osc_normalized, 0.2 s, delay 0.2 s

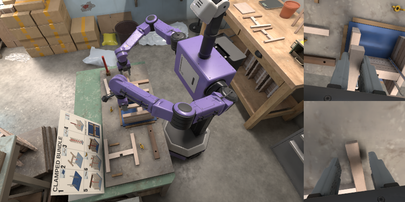R 431 -383 53, 0 0 -100, -100 4 0, 50. L 532 16 216, 0 0 -100, -18 -98 0, 21. Base. Camera 567 557 1042, -19 -52 -83, -93 38 -2

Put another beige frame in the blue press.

[0.002, -0.001, -0.024, 0.000, 0.000, 0.000, -0.07, 0.005, -0.001, -0.119, 0.000, 0.000, 0.000, 1.00, 0.000, 0.000, 0.000]
